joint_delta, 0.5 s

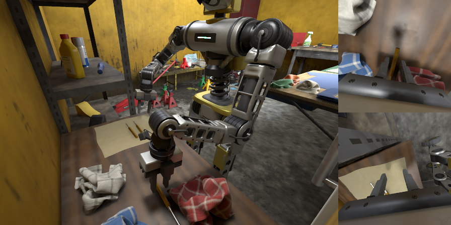R joints -1 59 -32 133 36 -83 -29, 294 -254 859, 20 0 -98, -97 16 -20, 45. L joints 17 4 -5 97 5 -108 93, 450 218 853, 11 0 -99, -99 4 -11, 30. Torso joints 484. Base. Camera 590 516 1269, -46 -76 -46, -85 52 -2

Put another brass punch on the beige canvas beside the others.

L494500497482495520499499 B500500500
